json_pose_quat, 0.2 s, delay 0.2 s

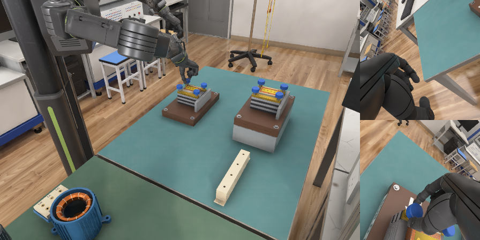R 476 -82 110, 0 0 -100, 77 64 0, 9, tips 11 23 105, 17 54 106, 6 37 59, -8 34 54, -18 34 49. L 454 289 181, 0 0 -100, -93 38 0, 16, tips 14 -20 90, 14 -59 92, 5 -36 62, -8 -34 55, -18 -33 50. Base. Camera 354 -1074 617, 7 81 -58, 99 -11 -3
{"right": {"position": [0.476, -0.082, 0.110], "rotation": [0.001, 0.424, 0.906, 0.002], "gripper": 0.009, "thumb": [0.011, 0.023, 0.105], "index": [0.017, 0.054, 0.106], "middle": [0.006, 0.037, 0.059], "ring": [-0.008, 0.034, 0.054], "little": [-0.018, 0.034, 0.049]}, "left": {"position": [0.454, 0.289, 0.181], "rotation": [0.001, -0.558, 0.830, -0.002], "gripper": 0.016, "thumb": [0.014, -0.020, 0.090], "index": [0.014, -0.059, 0.092], "middle": [0.005, -0.036, 0.062], "ring": [-0.008, -0.034, 0.055], "little": [-0.018, -0.033, 0.050]}, "base": [0.000, 0.000, 0.000]}

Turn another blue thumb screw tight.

{"right": {"position": [0.475, -0.082, 0.110], "rotation": [0.000, 0.424, 0.905, 0.002], "gripper": 0.014, "thumb": [0.016, 0.020, 0.105], "index": [0.012, 0.059, 0.106], "ring": [-0.008, 0.034, 0.053]}, "left": {"position": [0.453, 0.289, 0.181], "gripper": 0.015, "thumb": [0.014, -0.019, 0.090], "middle": [0.006, -0.036, 0.062], "little": [-0.018, -0.033, 0.049]}}
